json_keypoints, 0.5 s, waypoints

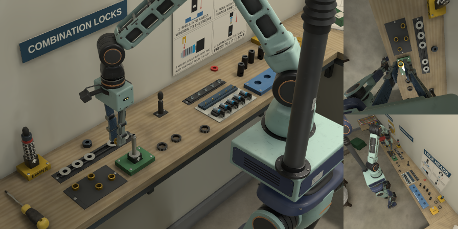R 366 339 150, 0 0 -100, 100 0 0, 20. Base. Camera -614 1102 1154, 56 -57 -60, -71 -71 0
{"arm": {"points": [365.0, 339.0, 270.0, 345.6, 338.8, 149.9, 385.4, 338.9, 150.1]}, "base": [0.0, 0.0, 0.000]}

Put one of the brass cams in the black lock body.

{"arm": {"points": [376.0, 273.0, 264.0, 356.9, 272.3, 144.1, 393.8, 272.4, 143.9]}, "base": [-0.5, 0.0, 0.000]}
